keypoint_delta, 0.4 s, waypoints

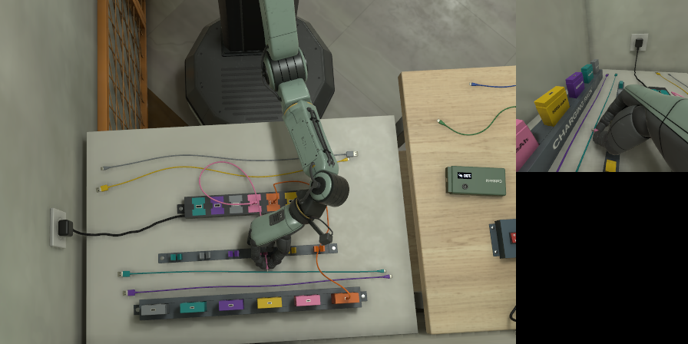R 27 1400 57, -5 79 -61, -100 -6 0, 0, tips 21 47 148, 22 66 149, 8 54 76, -14 49 103. Base. Camera 2269, 0 98 20, 100 0 0

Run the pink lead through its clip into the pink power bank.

R501496493503507511503507510t502510497i501490497m500500501r500500500 B500500500
